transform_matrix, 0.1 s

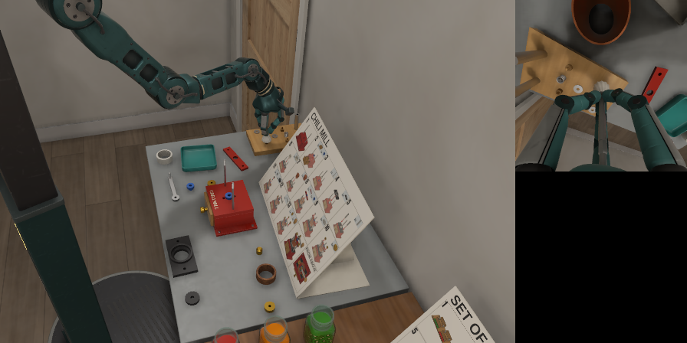R 601 -4 76, 0 0 -100, -93 37 0, 2, tips 0 -9 152, 9 5 152, -7 4 152. Base. Camera -179 -985 1025, 45 59 -67, 81 -59 3
matrix: -0.371 -0.929 0.004 0.601 -0.929 0.371 -0.003 -0.004 0.001 -0.005 -1.000 0.076; gripper: 0.002; thumb: 0.000 -0.009 0.152; index: 0.009 0.005 0.152; middle: -0.007 0.004 0.152
base: 0.000 0.000 0.000

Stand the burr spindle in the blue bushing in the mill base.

matrix: -0.430 -0.903 -0.010 0.571 -0.903 0.430 0.000 -0.018 0.004 0.009 -1.000 0.084; gripper: 0.008; thumb: 0.000 0.008 0.141; index: -0.013 -0.008 0.136; middle: 0.014 -0.008 0.136
